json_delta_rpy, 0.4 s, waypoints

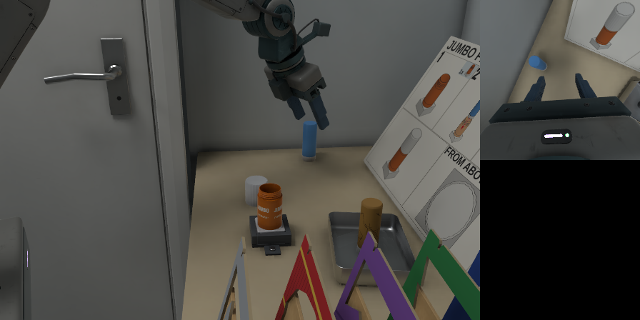R 717 101 926, 46 7 -89, 16 -99 0, 61. Camera 258 -633 1221, 35 84 -41, 92 -39 -2

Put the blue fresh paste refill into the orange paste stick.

{"arm": {"position": {"x": 26.8, "y": 64.4, "z": -17.1}, "rotation": {"roll": -0.1, "pitch": 0.1, "yaw": 4.5}}}
